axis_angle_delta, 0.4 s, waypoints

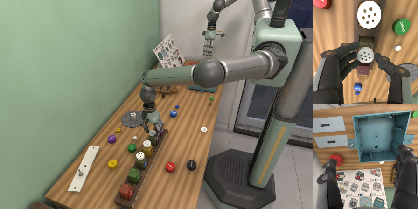R 400 -335 270, 1 0 -100, 0 100 0, 126, tips 0 -75 145, 23 74 147, 0 74 147, -23 74 147. L 543 449 118, -2 0 -100, 100 1 -2, 35, tips 0 27 145, 23 -22 146, 0 -26 148, -23 -21 146. Base. Camera 213 1126 859, 32 -73 -60, -93 -36 -5

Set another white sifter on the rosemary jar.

right position: 0.0 -0.1 0.0; rotation: 0.38 0.92 0.13 0.5
left position: 0.0 0.0 0.8; rotation: 0.98 -0.20 0.07 0.9; gripper: 4.6; thumb: 0.0 0.8 0.0; index: 0.0 -0.9 0.0; middle: 0.0 -0.7 0.0; ring: 0.0 -0.9 0.0
base: 0.0 0.1 0.0
